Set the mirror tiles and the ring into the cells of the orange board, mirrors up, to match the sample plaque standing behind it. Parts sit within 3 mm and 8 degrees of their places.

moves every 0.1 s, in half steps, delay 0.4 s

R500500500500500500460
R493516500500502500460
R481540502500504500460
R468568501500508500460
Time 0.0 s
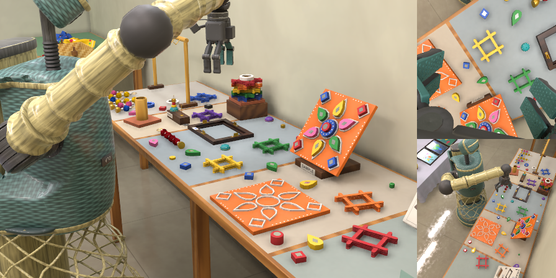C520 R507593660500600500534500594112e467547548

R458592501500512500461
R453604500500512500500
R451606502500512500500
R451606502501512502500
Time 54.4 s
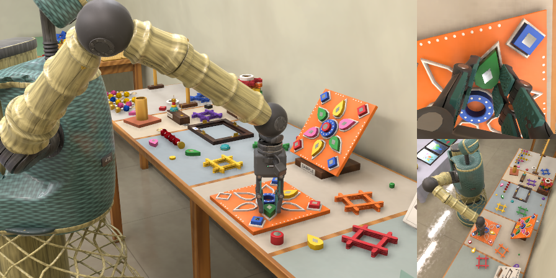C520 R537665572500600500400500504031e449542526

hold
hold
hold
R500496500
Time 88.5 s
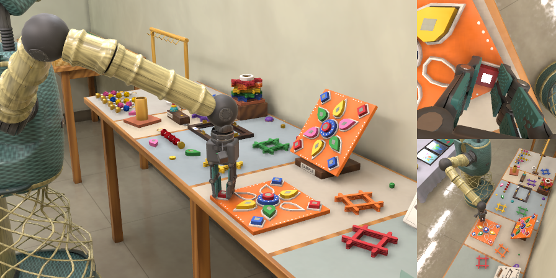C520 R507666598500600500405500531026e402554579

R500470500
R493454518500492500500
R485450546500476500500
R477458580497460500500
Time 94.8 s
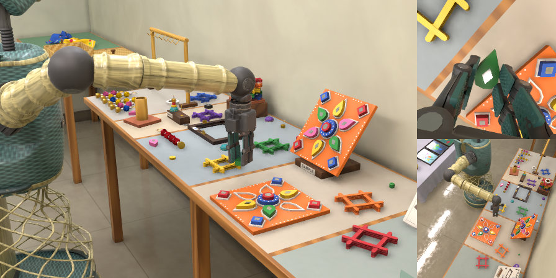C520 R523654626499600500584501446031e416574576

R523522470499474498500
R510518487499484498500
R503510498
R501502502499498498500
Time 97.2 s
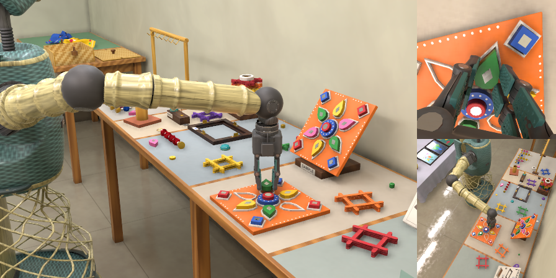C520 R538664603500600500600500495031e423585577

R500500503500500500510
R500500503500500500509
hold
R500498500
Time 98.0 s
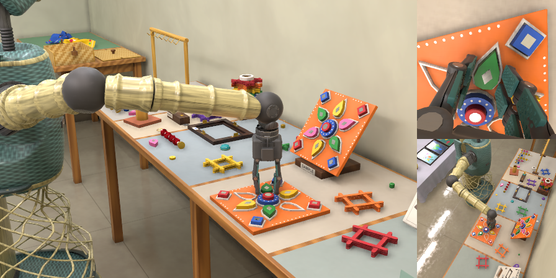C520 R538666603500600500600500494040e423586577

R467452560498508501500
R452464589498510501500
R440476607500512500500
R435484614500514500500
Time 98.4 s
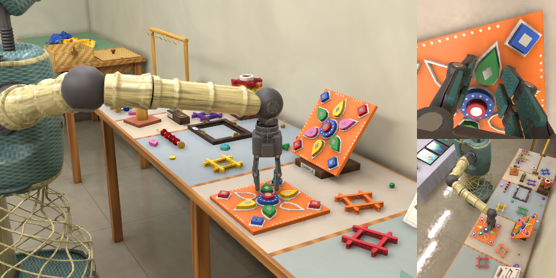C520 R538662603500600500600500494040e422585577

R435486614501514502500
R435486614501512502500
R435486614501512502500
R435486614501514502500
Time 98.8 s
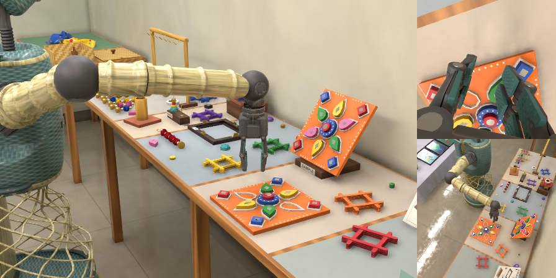C520 R528654621501600499599499487040e418578576

R435486616503514500500
R435486616503512500500
R436486615501512502500
R436486615501512502500
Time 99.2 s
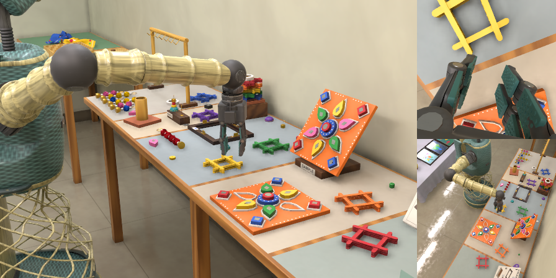C520 R514651645500600499597499477040e417571579

R436486615501512502500
R435486614501514502500e516452561
R435486616501514502500
R436486618503512500500
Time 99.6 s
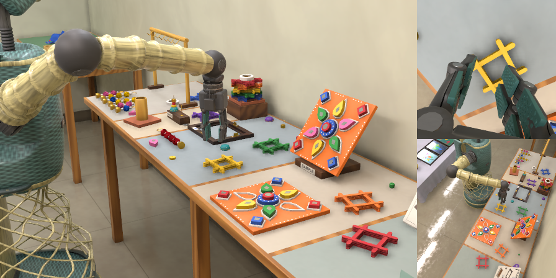C520 R500648670501600499595499468040e419563587

R436488615503512500500
R435488614501512502500
R436486615501512502500
R435486616503512500500
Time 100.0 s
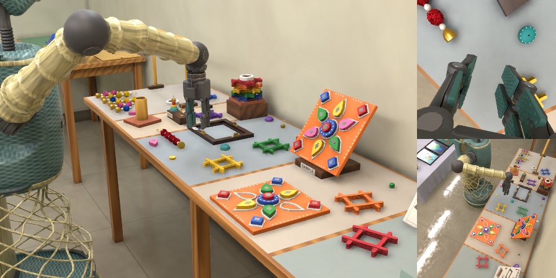C520 R486645695500600499591499458040e423553600

R435486614503514500500
R436486615501514502500
R436486615501512502500
R436486615500512500500
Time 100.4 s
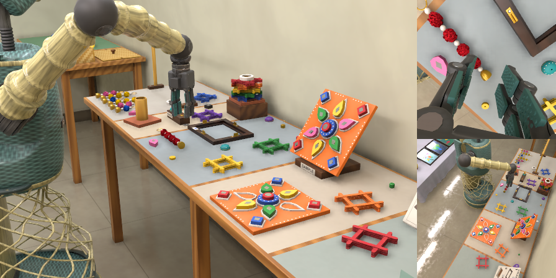C520 R472642720500600499587499450040e426543618

R436486615502512499500e490468607
R436488615503512500500e486472608
R436486615501514502500
R436486615501514502500
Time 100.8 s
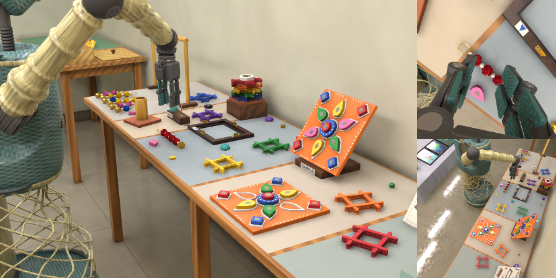C520 R458640745500600499581500442040e427535639

R434488615503512500500
R434492615503512500500
R438502614503512500500e473494610
R440528607501512502500
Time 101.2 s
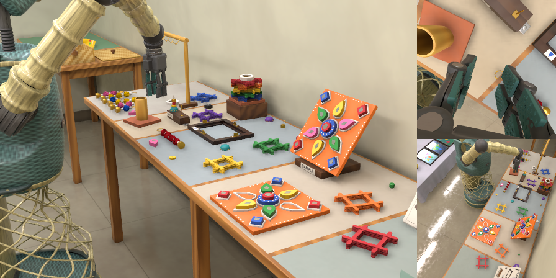C520 R444636769500600499575499434040e424529663

R444552599501512502500
R458576577502512499500e507538592
R469588556502512499500e526550571
R477582540503508500500e528550554
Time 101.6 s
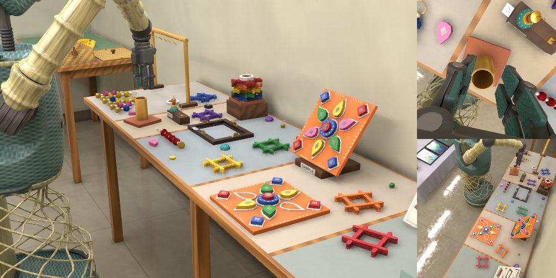C520 R430635794500600499568499427040e419526687

R482566533503506500500e533552538
R487546522503506500500e526540525
R494528512
R498512504
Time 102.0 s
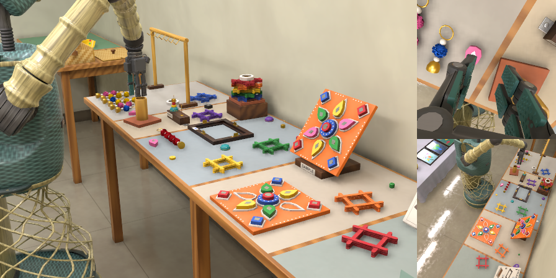C520 R420650811500600499561499421040e420533708

hold
R500500500
hold
hold
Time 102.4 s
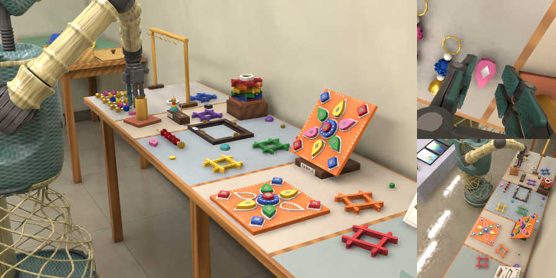C520 R417661816500600500558500419040e424541715

hold
hold
R502502499
hold
R500500500
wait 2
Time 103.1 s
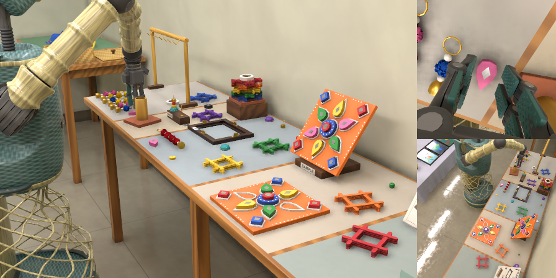C520 R417662817500600500558500419040e424542715

R499516498500502500500
R496532498500504500500
R497534500
R500524500
R499510498
hold
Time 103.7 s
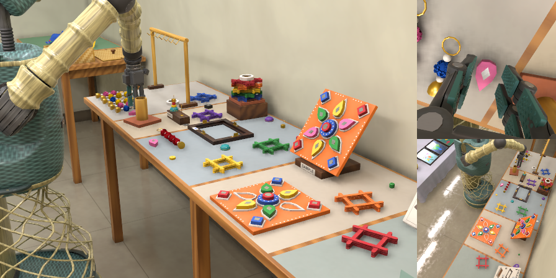C520 R417663816500600500558500418040e425542715

hold
hold
R500500500500500500485
hold
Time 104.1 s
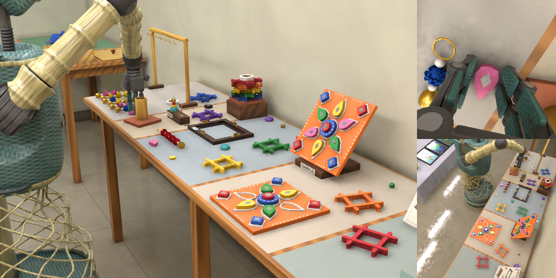C520 R417669816500600500557500418040e425544718

hold
hold
R500496500
R500480500500500500491
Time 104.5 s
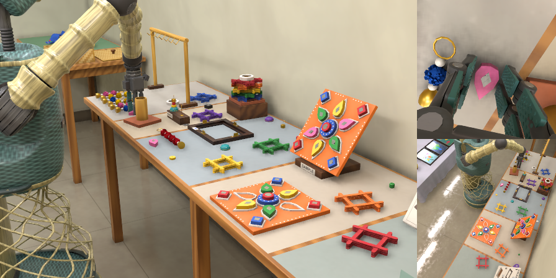C520 R417668816500600500557500418035e425544717

R502460499500502500500
R508436484500506500500
R516418468500510500500
R524402455500514500500e483450428
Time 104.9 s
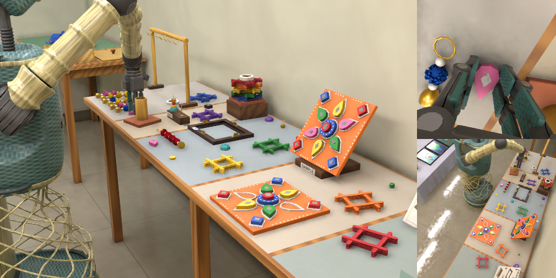C520 R417668816500600500557500418032e425544717

R528396444498516501500e480448420
R538412424497518500500
R548436404497518500500
R556468391498516501500
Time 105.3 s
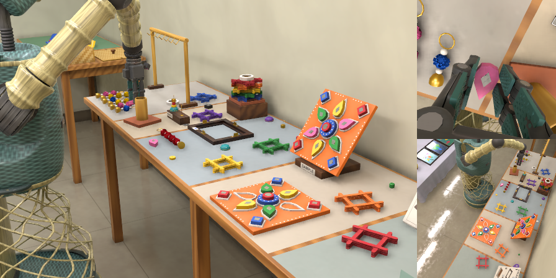C520 R419652811500600501552501415032e424538709

R556490385498516501500
R558506384498518501500
R558512384499518498500
R560514383499516498500e494498405
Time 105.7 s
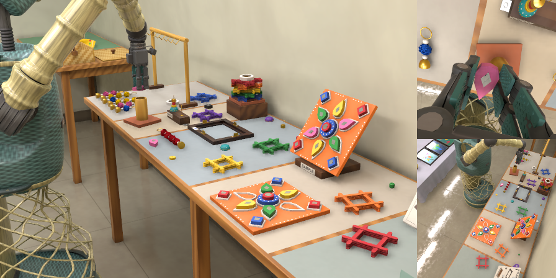C520 R428635794500600500541500409032e421528688

R557514382497516500500
R557514382497516500500
R560514383497518500500
R560512383499518498500
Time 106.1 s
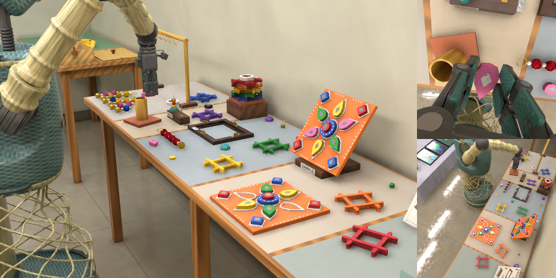C520 R441637768500600501529501404032e422527665

R558514384499516498500
R557514382497516500500
R560514383497518500500
R560514383499518498500
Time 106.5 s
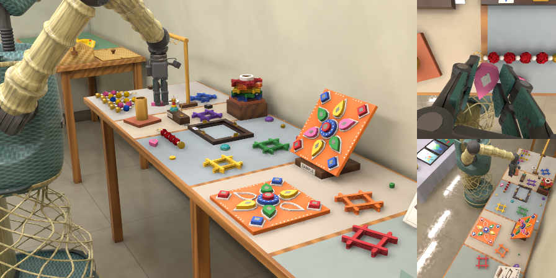C520 R453640742500600500516500401032e420528643

R558514381499516498500
R558512381497516500500
R560512383497518500500
R558514384497518500500
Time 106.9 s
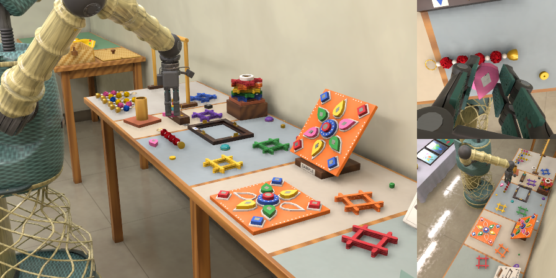C520 R466643717500600500503500400032e417533623

R558514384499516498500
R558514381499516498500
R558512381497518500500
R560512383497518500500
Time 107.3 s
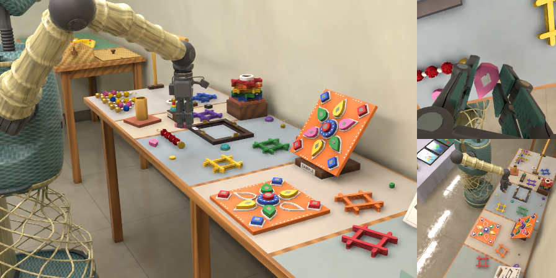C520 R478645691500600501491500400032e413539605

R560514383497516500500
R558514381499516498500
R558512381499518498500
R558512381497518500500
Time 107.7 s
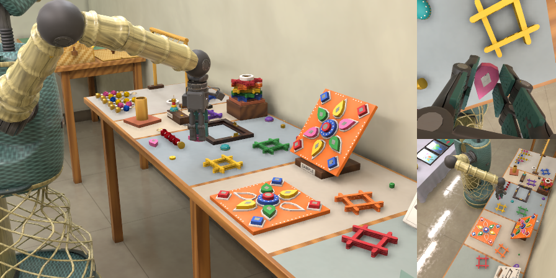C520 R490648665500600501478501402032e408547591

R558512384497516500500
R558514384497516500500
R558514384496518498500
R556512391498516497500
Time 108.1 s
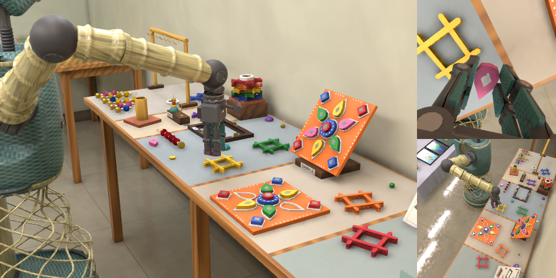C520 R503651639500600501466501406032e406555581

R550512400499514498500
R542518416499512498500
R532524436497510500500
R521522462497506500500
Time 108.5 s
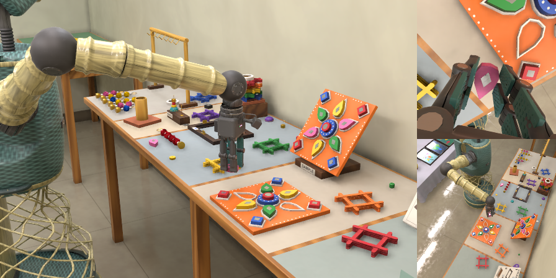C520 R515654614500600501454500411032e407562577

R511516482499504498500
R504508492
hold
hold
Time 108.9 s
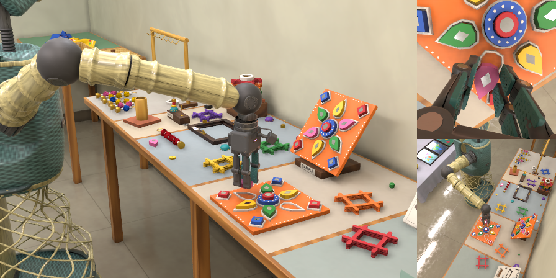C520 R523659597499600501447500415032e410568575

R500498503
hold
hold
R500498503
hold
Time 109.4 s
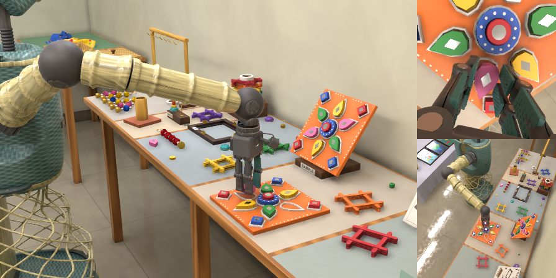C520 R524661596500600500446500416032e411569575

R500498503
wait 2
R498512504
R496524505
R497524502e505500504
R498516501e505498504
R500506503e503502500
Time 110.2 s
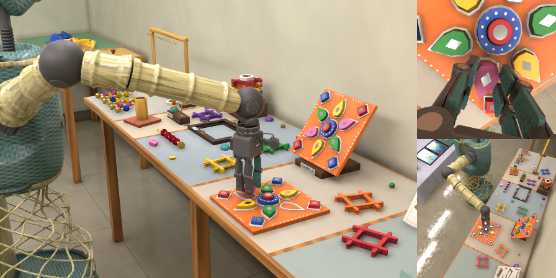C520 R524661596500600500446500416032e411569575

hold
hold
hold
R498500501498500501510
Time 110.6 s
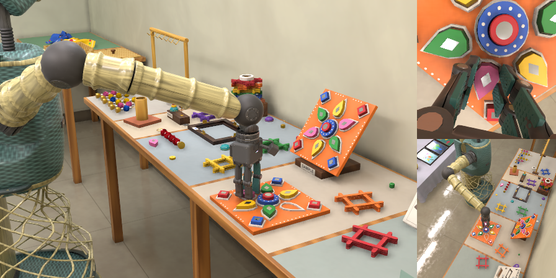C520 R524666597500600500446500416032e412570576

R498500501498500501508
hold
hold
R500488500
R500468500
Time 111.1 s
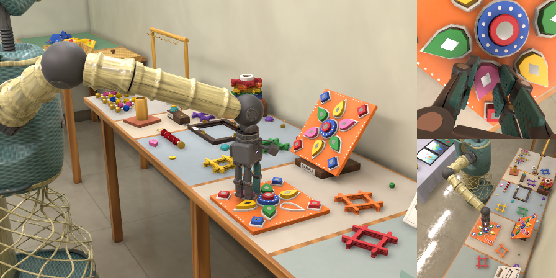C520 R524666597500600500446500416033e413570576

R488454517499504498500
R471448544499508498500
R454456575500514500500
R439472598500516500500
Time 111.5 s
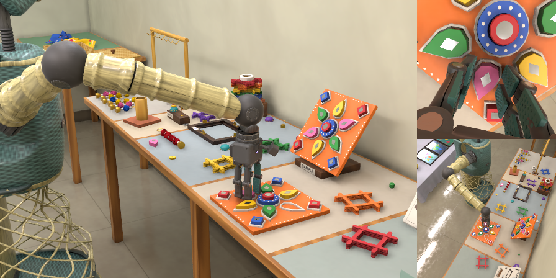C520 R524665596499600500446500416040e412570576

R429486608500518500500
R426490611501518502500
R427492612501518502500
R428494614501518502500
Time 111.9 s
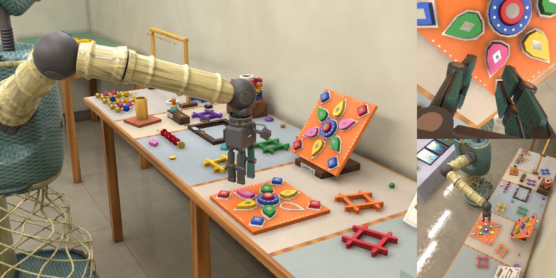C520 R518656605500600500441500419040e407563576

R428496614501518502500
R425498614501520502500
R425498614503520500500
R428500614503518500500
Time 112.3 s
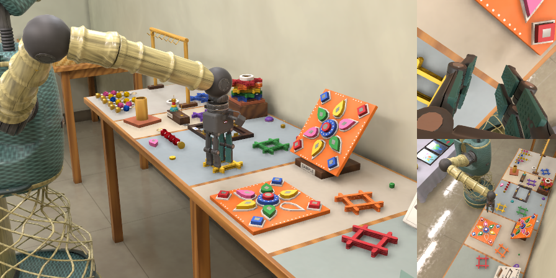C520 R503653629501600499430500428040e402553580

R428500614501518502500
R428502614501518502500
R426504615501518502500
R425506614501518502500
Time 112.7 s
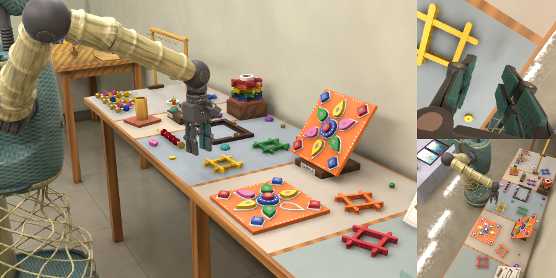C520 R487653654501600499421500439040e401542589

R428506614503518500500
R428508614503518500500
R427510610501518502500
R432512603501516502500
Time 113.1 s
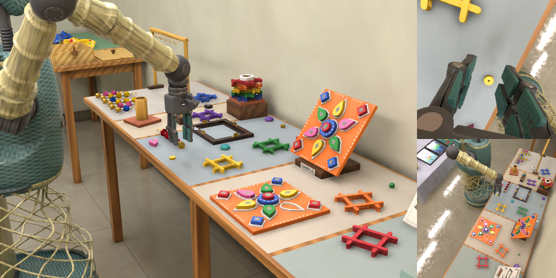C520 R471653678501600499413500450040e402531604

R444516589501514502500
R456524571503512500500
R470530550503510500500
R482528529
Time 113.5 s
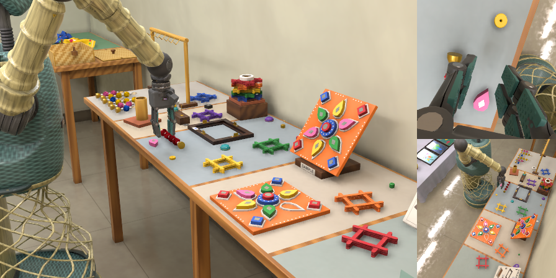C520 R455655702501600499407500463040e404521626

R492518513501502502500
R498508504501502502500
hold
hold
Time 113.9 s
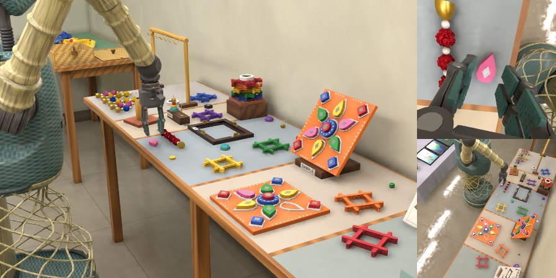C520 R445660718501600499404500472040e406517644

hold
hold
hold
R500500500
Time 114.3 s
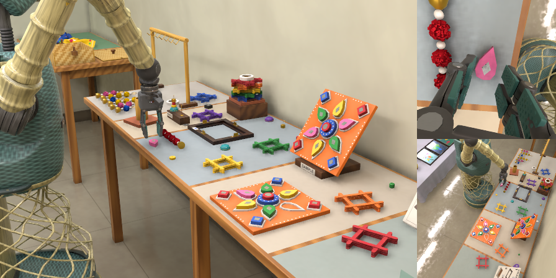C520 R445662719500600499404500473040e407517647

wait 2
R500516500
R502532499
R502532499
R500522500
R498510501
hold
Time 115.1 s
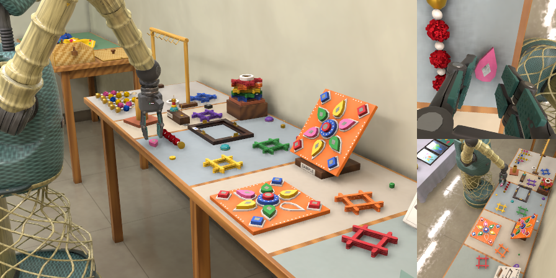C520 R445664719500600500404500473040e408518647

hold
hold
R500500500500500500485
hold
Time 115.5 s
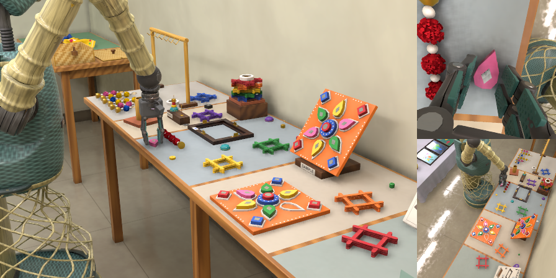C520 R445669719500600500404500473040e411519651

hold
hold
R500490500
R500470500500500500493
R510452487500498500500
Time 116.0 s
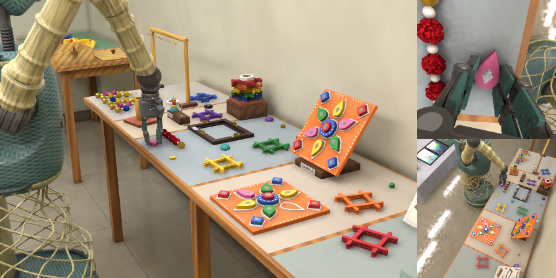C520 R445669719500600500404500473031e411519651

R526442465500494500500
R547448440500488500500
R565466414500486500500
R577480400500486500500
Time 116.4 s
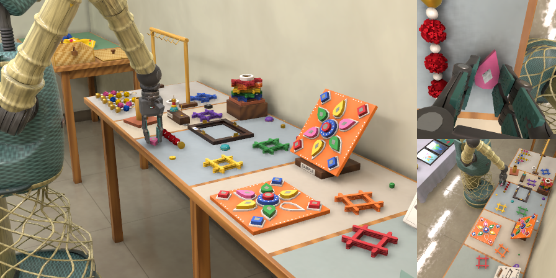C520 R445666719500600500404500473031e409518648

R581488394499484498500
R580492393497484500500
R581494394497484500500
R581494394499486498500
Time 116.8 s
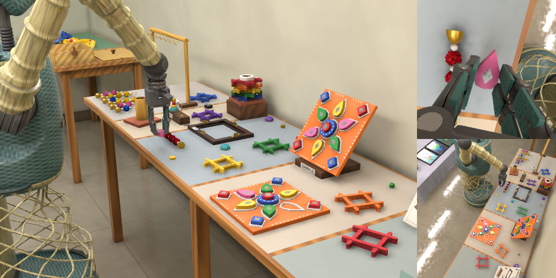C520 R454655706500600500406500466031e405521629

R581494394499486498500
R579496396499484498500
R581496394497484500500
R581498394497484500500
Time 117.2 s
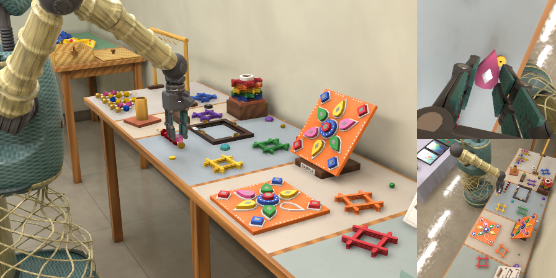C520 R472653683499600501411500455031e405531608

R581498394499484498500
R581500394498484497500
R582500396498486497500
R582502396499486498500
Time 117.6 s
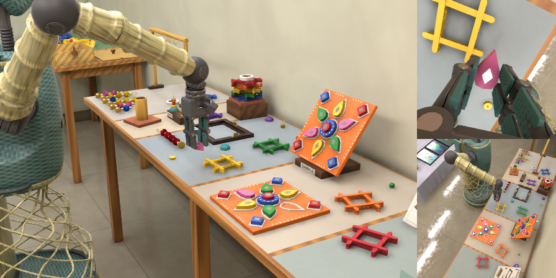C520 R489652660499600501416500445031e405541594

R582502396497484500500
R582504396497484500500
R583506398499484498500
R582506396498484497500
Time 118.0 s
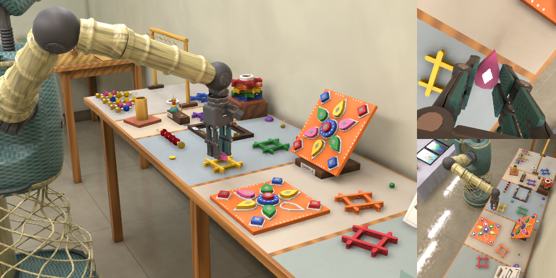C520 R507652636500600501423500436031e407551585

R580508397498484497500
R578508401499486498500
R573510408499486498500
R566514421498488497500
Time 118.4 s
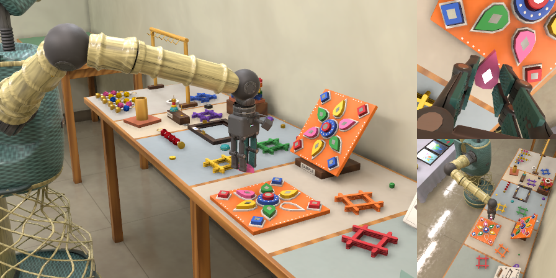C520 R525653613499600501432500427031e414562583

R553520438498490497500
R537524460499492498500
R522522479499494498500
R511514492
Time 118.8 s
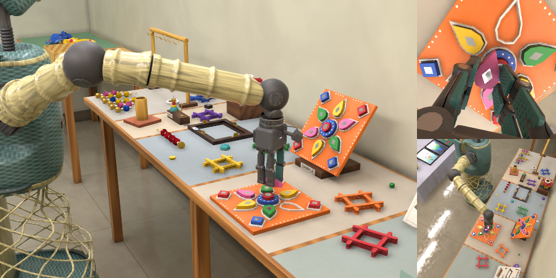C520 R541655591499600501440500420031e424573585

hold
hold
R500498503
hold
